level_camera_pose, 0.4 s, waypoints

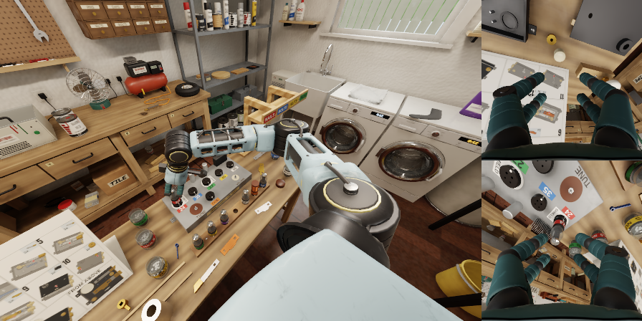R -232 477 350, -32 94 11, 2 13 -99, 39, tips 18 -28 131, 19 28 130, -19 27 131, -19 -27 131. L -592 548 -177, -32 95 5, -42 -9 -90, 50, tips 19 33 131, 19 -33 131, -19 -33 131, -19 33 131. Base. Camera 679, 0 70 71, 100 0 0
R442619338468594511502513401039t500500500i500500500m500500500r500500500 L352637206468595505458491410050t500500500i500500500m500500500r500500500 B500500500

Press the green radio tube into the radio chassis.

R462636303468595493547509412038t500500501i500500501r500499500 Li500499500m500499500r500501500
